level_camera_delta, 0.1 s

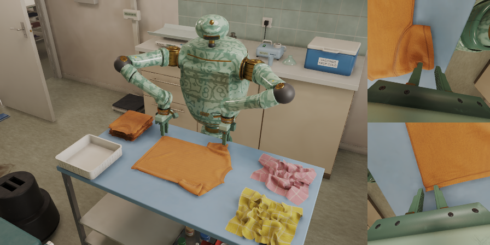R -122 970 1478, -2 100 -4, -47 -5 -88, 26. L 204 968 1384, -1 100 -2, 46 3 89, 32. Base. Camera 1001, -1 52 85, 100 2 0

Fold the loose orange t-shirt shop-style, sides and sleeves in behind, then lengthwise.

R500508501 L502509502498500501500 B500500500
